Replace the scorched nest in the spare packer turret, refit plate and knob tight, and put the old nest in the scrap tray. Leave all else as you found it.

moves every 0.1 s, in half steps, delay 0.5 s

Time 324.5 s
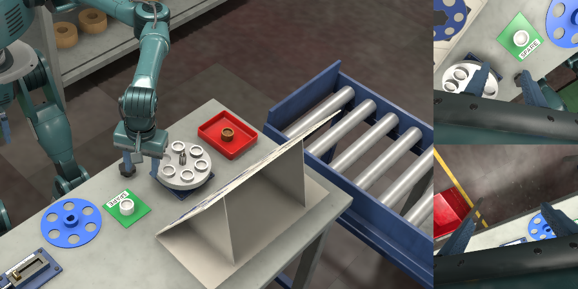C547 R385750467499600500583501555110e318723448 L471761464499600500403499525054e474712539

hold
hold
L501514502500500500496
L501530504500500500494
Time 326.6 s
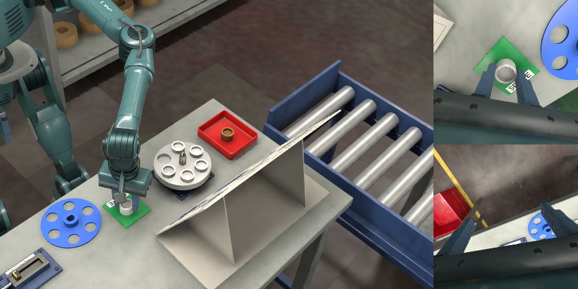C547 R385750467499600500583500555110e318723449 L464784458499600500403499525033e467722533

L504424505
L509410514
L524422538
L541444564
L552470582
L554488589
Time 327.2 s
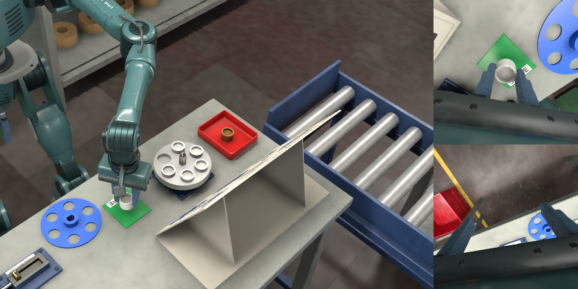C547 R385750467499600500583500555110e318723448 L465777458499600500403499525033e468720533

L555500591
L553506585
L539522565
L525542540
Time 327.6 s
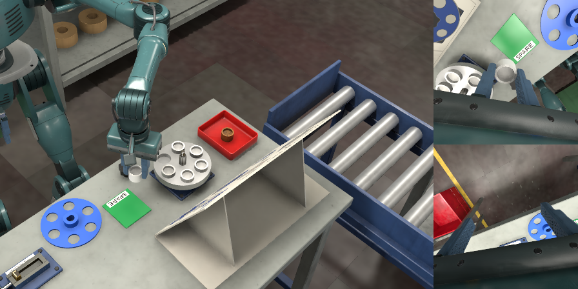C547 R385750467499600501583500555110e318723448 L471762468500600499403500525033e475712541

L511550519
L502544506
L500526500
hold
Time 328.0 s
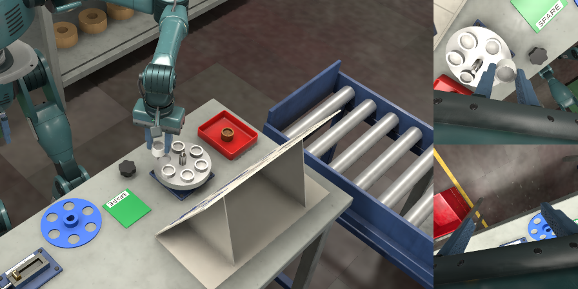C547 R385750467499600500583500555110e318723449 L483762487499600499403500525033e486712560

hold
hold
L500502500
L500504500
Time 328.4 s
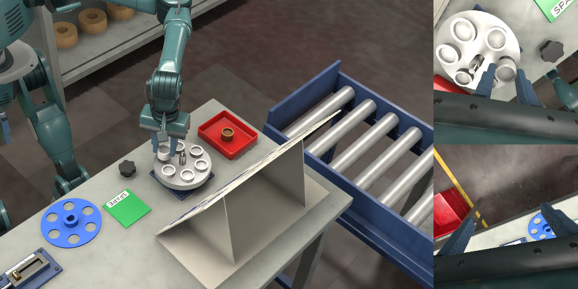C547 R385750467499600500583500555110e318723448 L485771490499600500403499525033e488716566

L500508500
L497510499
L497510499
L500510500
L500512500
L500512500
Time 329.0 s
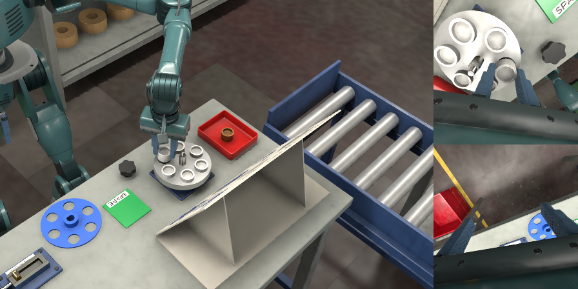C547 R385750467499600500583500555110e318723448 L485772490499600500403499525033e488717566

L500508500
hold
hold
L500500500500500500515
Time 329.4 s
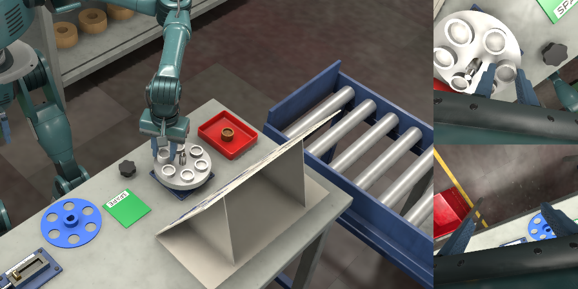C547 R385750467499600500583500555110e318723448 L485774490499600500403499525033e488718566

L500500500500500500510
hold
hold
L500490500
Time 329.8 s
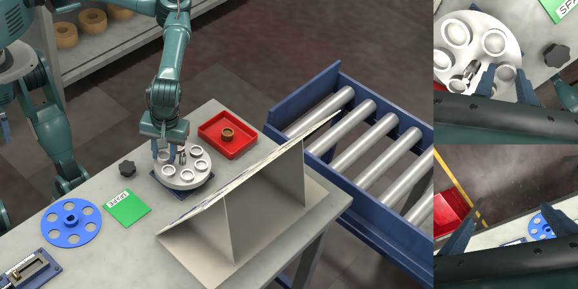C547 R385750467499600500583500555110e318723448 L485776490499600500403499525033e487719566

L500474500
L499450498e501474497
L496426495500498500500e501462496
L476430481500490500503
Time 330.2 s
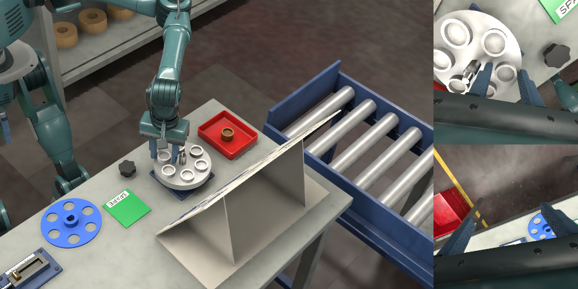C547 R385750467499600500583500555110e318723448 L485776490499600500403499525043e487719566

L447458457500478500500
L428486438500468500500
L419500433500464500500
L417506432500464500503
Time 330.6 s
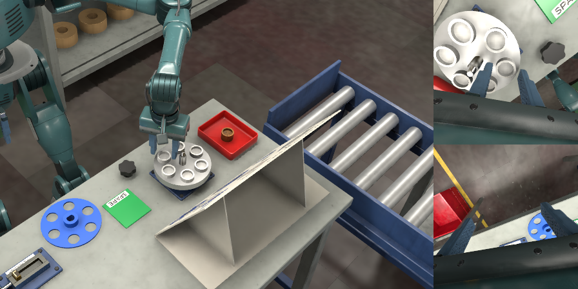C547 R385750467499600500583500555110e318723448 L485770490499600499403499525043e488716566

L417508432500464500500
L417508432500464500500
L417508432500464500500
L419508433500464500504
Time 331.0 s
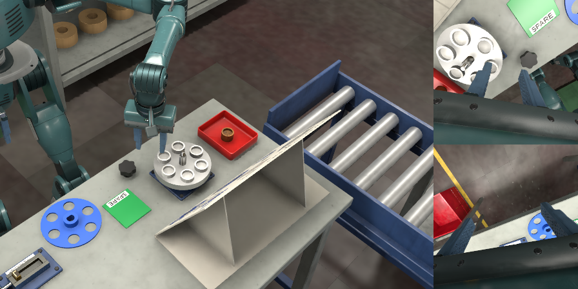C547 R385750467499600500583500555110e318723449 L475760482499600499401499510046e484711557

L419508431500464500500
L425522437497468499500
L435546446497474499500
L456556465498482501500
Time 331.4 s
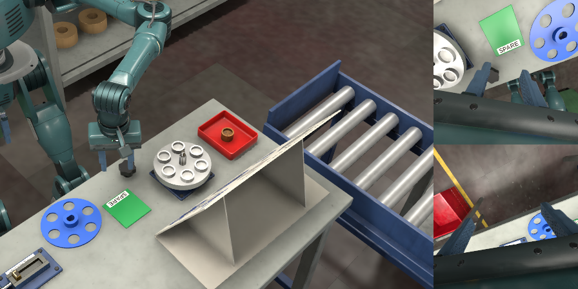C547 R385750467499600500583501555110e318723449 L457761467499600500402499482049e474712540

L479552482498490501500
L496538495
hold
L500502500
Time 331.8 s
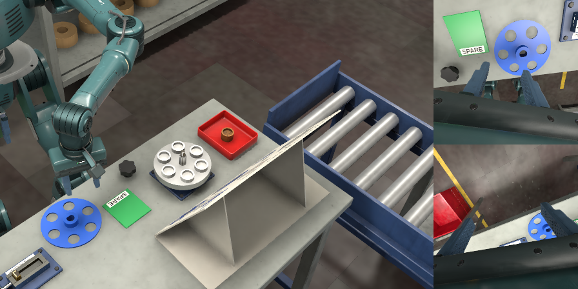C547 R385750467499600500583500555110e318723448 L439764453499600500410499457053e459713525

hold
hold
L500518500500500500497
L500534500502500499495
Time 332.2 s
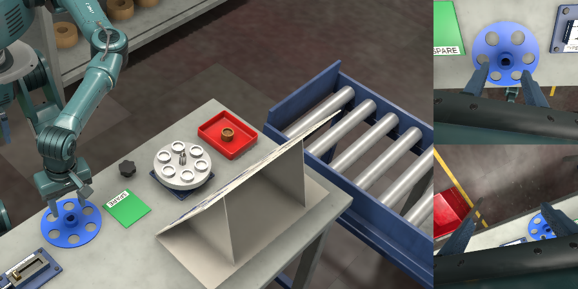C547 R385750467499600500583500555110e318723448 L433775448499600499414499449053e452718521

L500540500
L501536502
L501530502
L500524500
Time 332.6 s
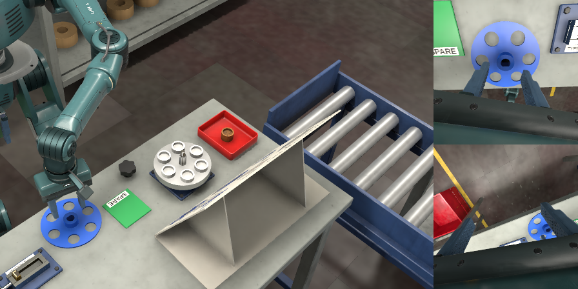C547 R385750467499600500583500555110e318723448 L433776448499600499414499449053e452718521

L500514500
hold
hold
L500500500500500500473
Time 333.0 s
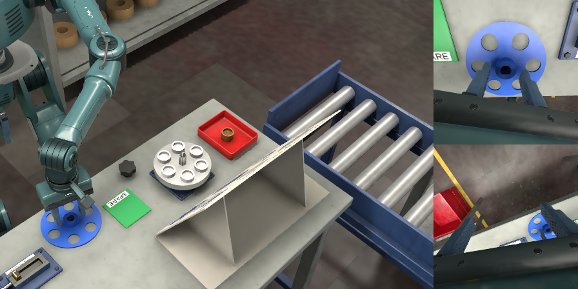C547 R385750467499600500583500555110e318723448 L433784448499600500414500449048e450722521

hold
hold
hold
hold
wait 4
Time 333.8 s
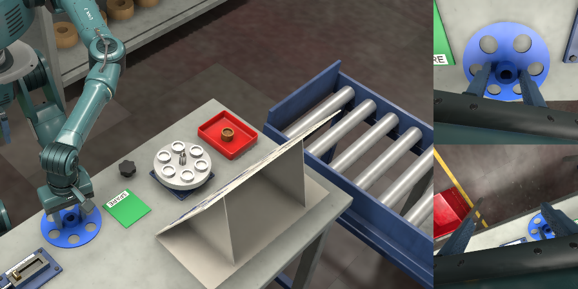C547 R385750467499600500583500555110e318723448 L433787448500600500414500449048e450724521

hold
L500478500
L502452499
L505424502
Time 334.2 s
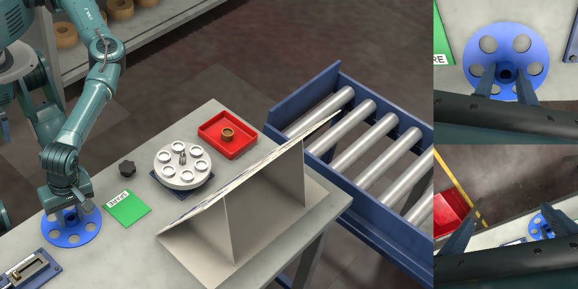C547 R385750467499600500583500555110e318723448 L433787448500600500414500449033e450724521

L513410508
L535416522
L557432537
L576456548
L584476553
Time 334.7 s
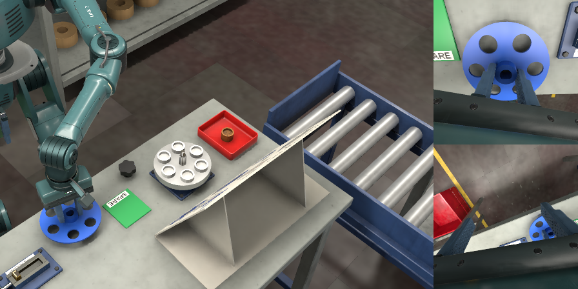C547 R385750467499600500583500555110e318723448 L433780448499600500414499449033e451721521

L589488556
L589490556
L589488556
L587488556
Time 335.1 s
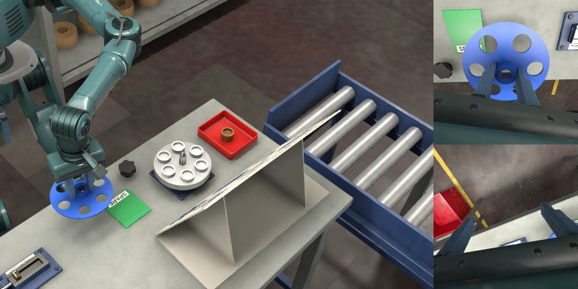C547 R385750467499600500583500555110e318723448 L442763454500600500414500449033e459713526

L587488554
L589488556
L587488556
L585490555
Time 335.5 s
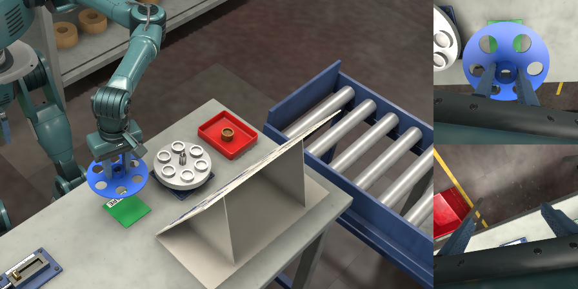C547 R385750467499600501583500555110e318723448 L462760466500600500414499449033e473711538

L573500546
L557512535502500499500
L533526520
L513532508
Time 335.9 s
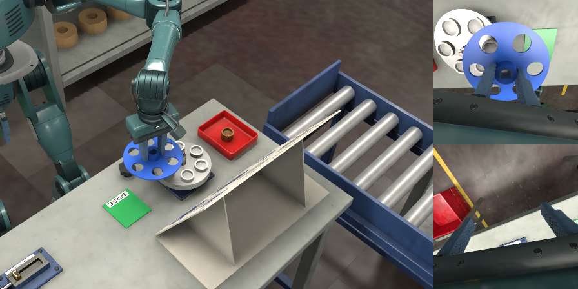C547 R385750467499600501583500555110e318723448 L482757478499600500414499449033e482710551

L503522501500500500500
hold
hold
L500498500
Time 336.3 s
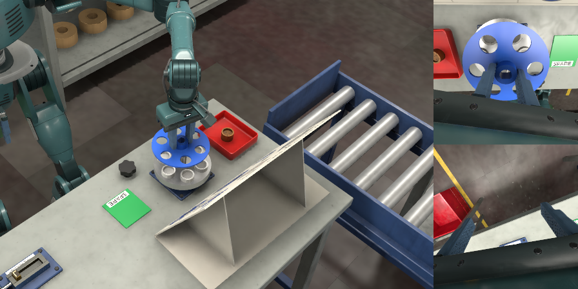C547 R385750467499600500583500555110e318723448 L496759487499600500414500449033e486711561

L500500500
L500504500
L497508499
L497510499
L498510501
L500512500
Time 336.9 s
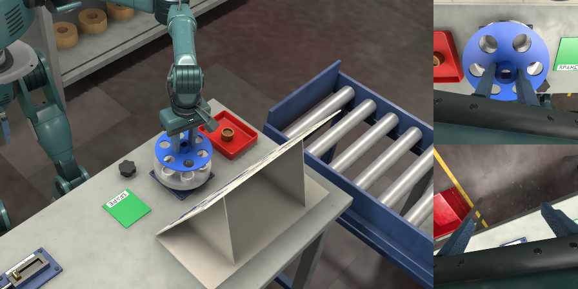C547 R385750467499600500583500555110e318723448 L497762487499600500414500449033e486713562

L500512500
L500512500
L500510500
L500510500
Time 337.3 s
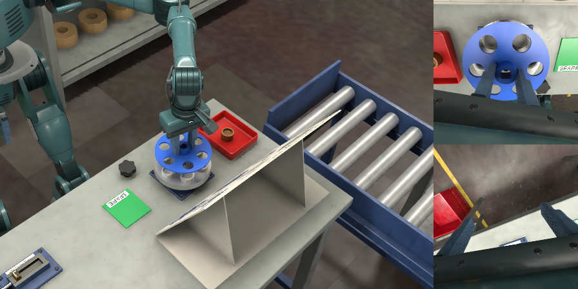C547 R385750467499600500583500555110e318723448 L497764487499600500414500449033e486713562

L500510500
L500510500
L500510500
L500510500
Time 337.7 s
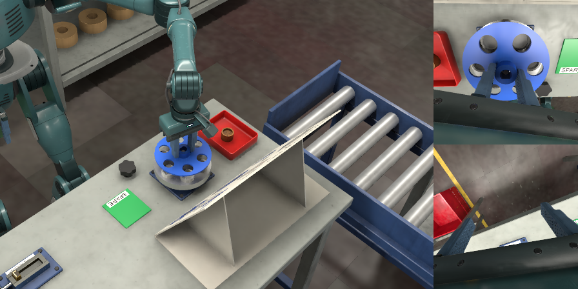C547 R385750467499600500583500555110e318723448 L497767487499600500414500449033e486714562

L500510500
L500510500
L500508500
hold
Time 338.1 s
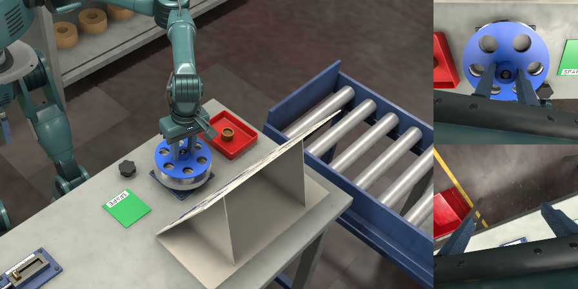C547 R385750467499600500583500555110e318723448 L497769487499600500414500449033e486715562

hold
L498502501500500500514
L498502501500500500513
hold
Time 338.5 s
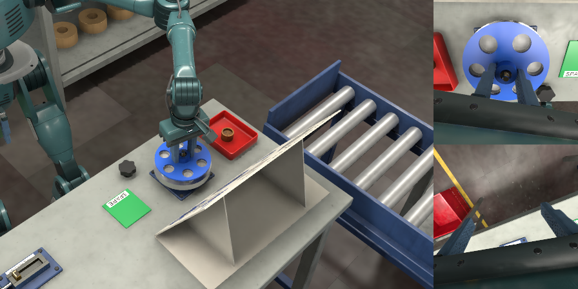C547 R385750467499600500583500555110e318723448 L497771487499600500414500449033e486716562

hold
L502488499500496500500
L502466499500490500500
L491448499500482500500
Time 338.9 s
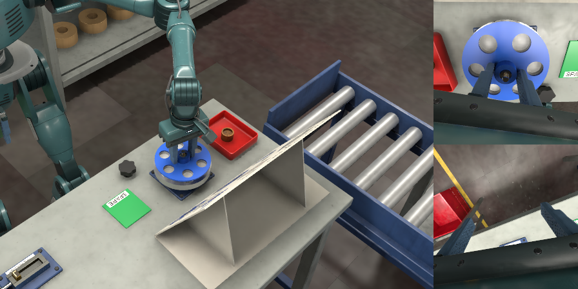C547 R385750467499600500583500555110e318723448 L496772487500600500414500449043e486717562

L475448500500472500503
Re500500500 L455462499500466500506e501478502
L434484498500464500500
L423502499500462500503
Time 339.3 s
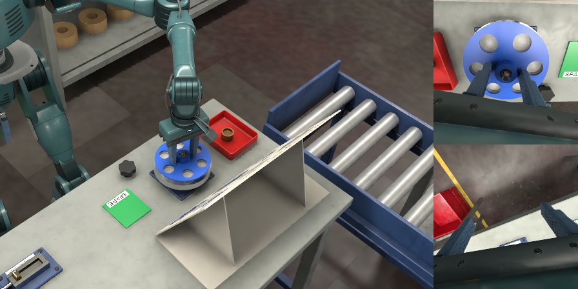C547 R385750467499600500583500555110e318723448 L497770487500600500415500447046e486716562

L421508498501462502500
L421508498501464502504
L423512499500464500500
L434524500500462500500
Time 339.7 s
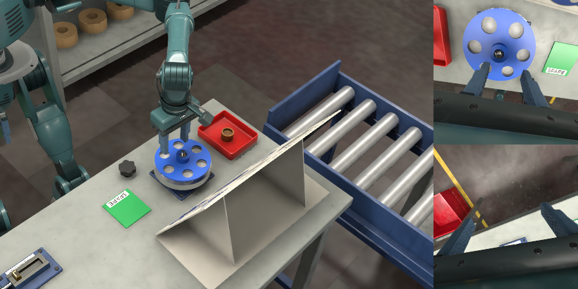C547 R385750467499600500583500555110e318723448 L489760487500600500428500430052e487712562

L451540498501462502500
L468548499501466502500
L483550500500474500500
L494540500500482500500
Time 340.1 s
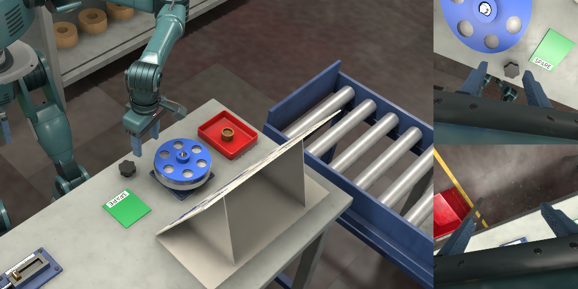C547 R385750467499600500583500555110e318723448 L472762487500600500450500413059e486712561

L500520500
hold
hold
L501518502500498500496
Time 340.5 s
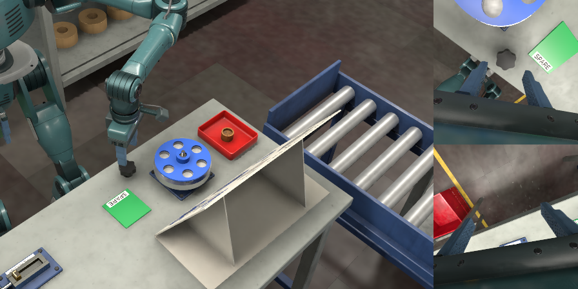C547 R385750467499600500583500555110e318723448 L462771487499600500475500403059e485716559

L501536502500498500495
L501540502
L500534500
L500532500
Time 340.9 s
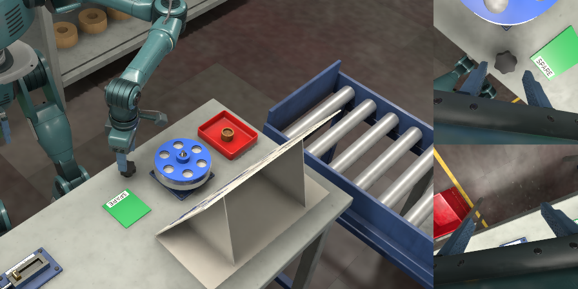C547 R385750467499600500583500555110e318723448 L462775487499600500481500402059e485718559

L502526499
L500516500
hold
hold
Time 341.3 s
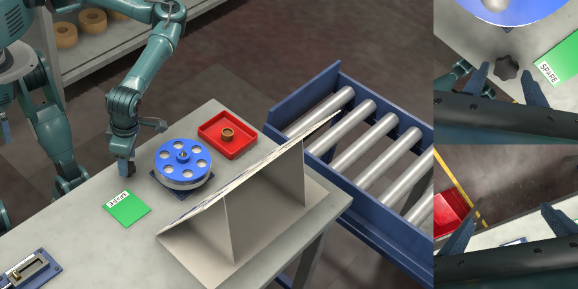C547 R385750467499600500583500555110e318723448 L462782487499600500481500402054e485721559

L500500500500500500472
hold
hold
hold
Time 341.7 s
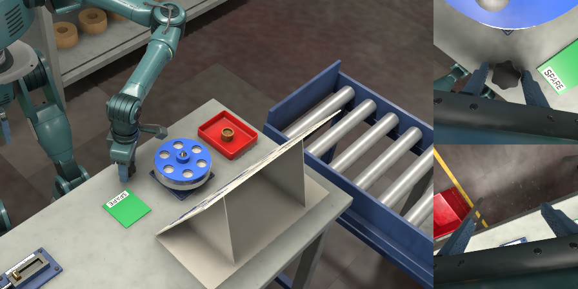C547 R385750467499600500583500555110e318723448 L462786487499600500481500402054e484723559

hold
hold
hold
hold
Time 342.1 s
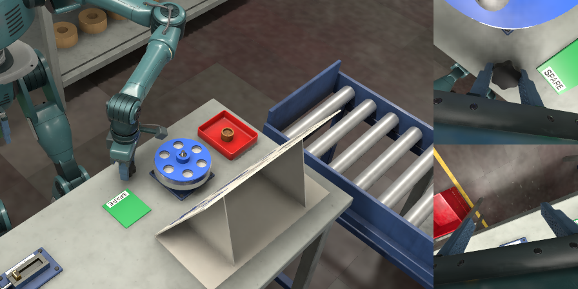C547 R385750467499600500583500555110e318723448 L462786487499600500481500402039e484723559

L500478500
L500452500
L502428499500498500500
L506412498500494500500e504452499
L521408499500478500500e505450502
L540416501500456500500e505466509
L566440502500430500500e505476513
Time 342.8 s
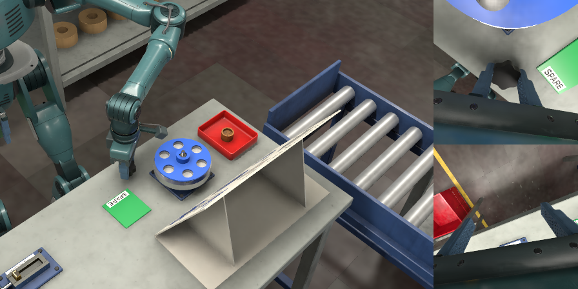C547 R385750467499600500583500555110e318723448 L462785487499600500481500402038e485723559

L585468502500412500500
L596484501500402500500
L594490501500404500500
L585498502501412497500
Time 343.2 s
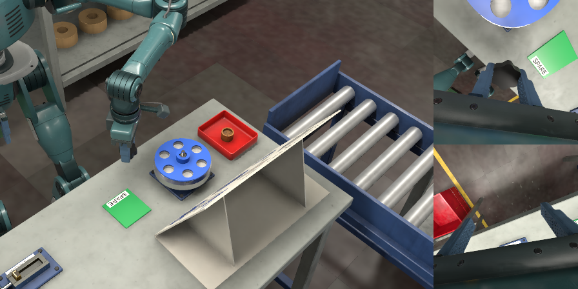C547 R385750467499600501583500555110e318723448 L464767487500600500489500401038e486714559

L571508503501426497500
L543522502499452498500
L519530500500478500500
L506520500
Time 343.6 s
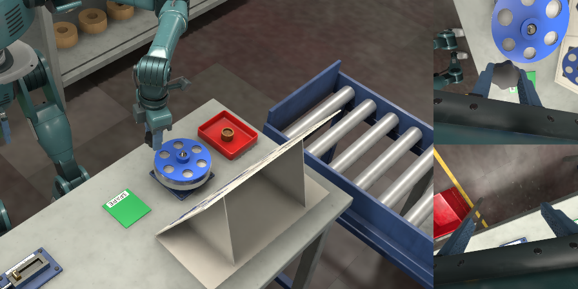C547 R385750467499600500583500555110e318723448 L481757487499600499549500413038e487710562

hold
hold
hold
hold
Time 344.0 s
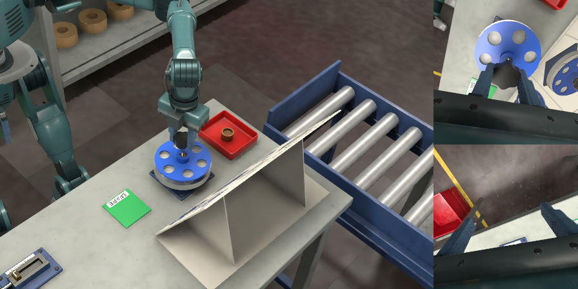C547 R385750467499600500583500555110e318723448 L496759487499600499587500451038e487711562

hold
L498500501
hold
hold
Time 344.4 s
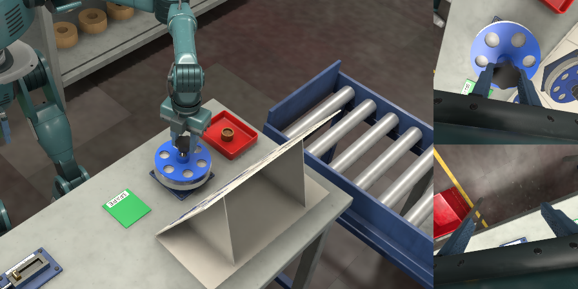C547 R385750467499600500583500555110e318723448 L497762487499600499588500453038e487712562

hold
L500502500
L499506498
L499510498
L499510498
L500510500
L500510500
L500508500
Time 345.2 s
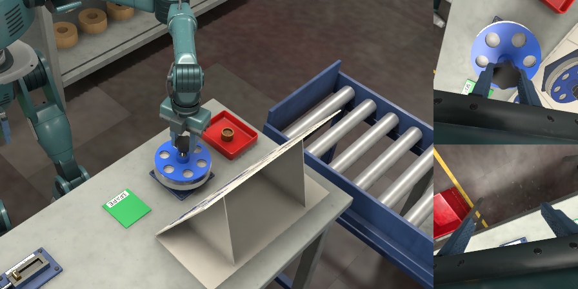C547 R385750467499600500583500555110e318723448 L497762487499600499588500453038e487712562

hold
L500502500
hold
hold
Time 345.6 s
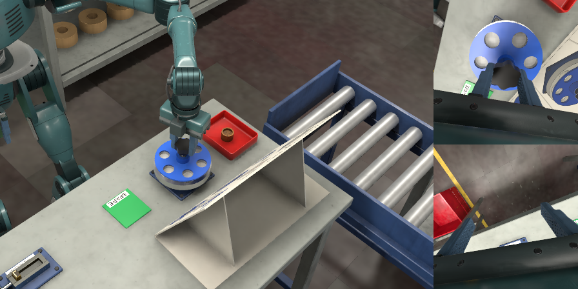C547 R385750467499600500583500555110e318723448 L497764487499600500588500453038e486713562

L500502500500544500500
L500502500500590500500
L500502500500606500500
L500502500500604500500
L500502500500606500500
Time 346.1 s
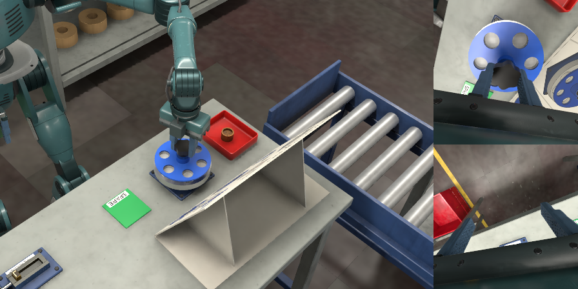C547 R385750467499600500583500555110e318723448 L497765487499600499588500453038e487714562

L500502500500606500500
L500502500500606500500
L500502500498606501500
L500502500498606501500
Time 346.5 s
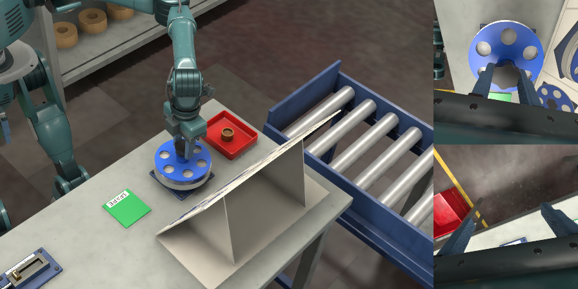C547 R385750467499600500583500555110e318723448 L497765487499600499552500415038e486714562

L500502500500606500500
L500502500500606500500e501492497
L499502498498608501500
L500502500501606502500
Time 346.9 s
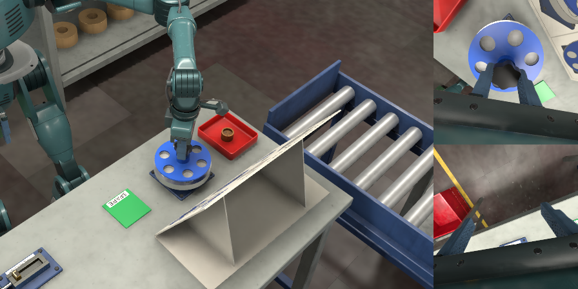C547 R385750467499600500583500555110e318723448 L497765487499600500475500403038e486714562

L500502500501606502500
L500502500501606502500
L500502500501606502500
L500502500501608502500
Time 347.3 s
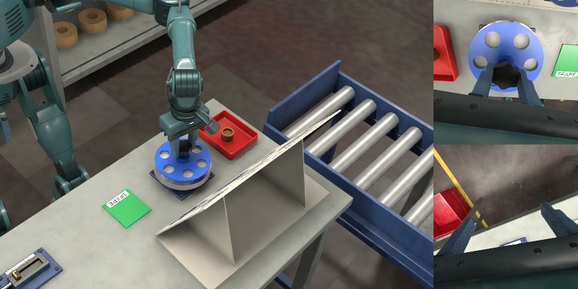C547 R385750467499600500583500555110e318723448 L497765487500600500413500451038e486713562

L500502500501608502500
L498502501501606502500
L498502501501606502500
L498502501501608502500
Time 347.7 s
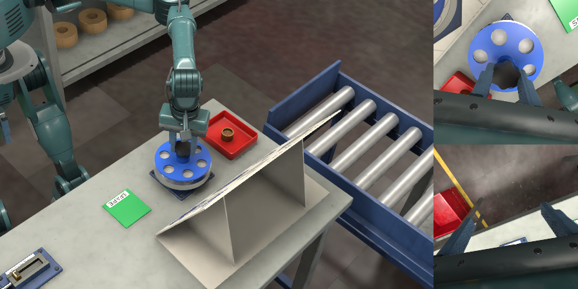C547 R385750467499600500583500555110e318723448 L497765487500600500404500528038e486713562

L498502501500606500500
L498502501502606499500
L498502501503606501500
L498502501502606499500
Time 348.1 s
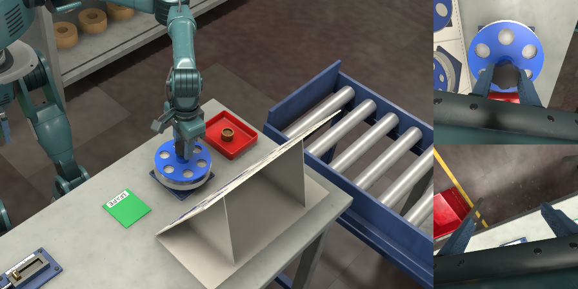C547 R385750467499600500583500555110e318723448 L497765487500600499454501589038e487713562

L498502501500598500500
L498502501502562499500
L498502501502522499500
hold
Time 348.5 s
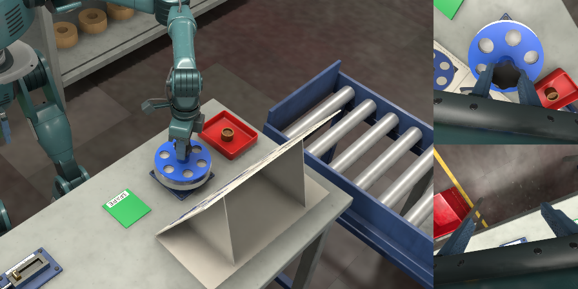C547 R385750467499600500583500555110e318723448 L497765487500600499532501595038e487714562

hold
L500500500500500500500
hold
hold
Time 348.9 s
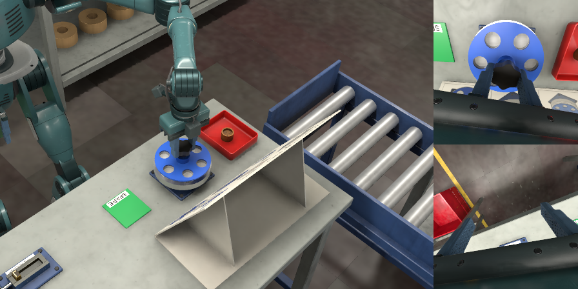C547 R385750467499600500583500555110e318723448 L497765487500600499583501555038e487714562

hold
L500500500500500500514
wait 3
L500500500500496500500
L500500500500462500500
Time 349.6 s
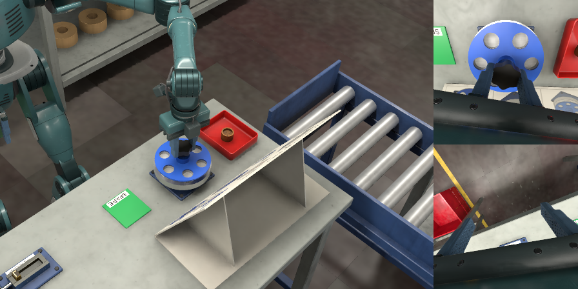C547 R385750467499600500583500555110e318723448 L497765487500600499585501553038e487714562

L501502502502422499500
L501502502502400499500
L500500500500394500500
L500500500500392500500
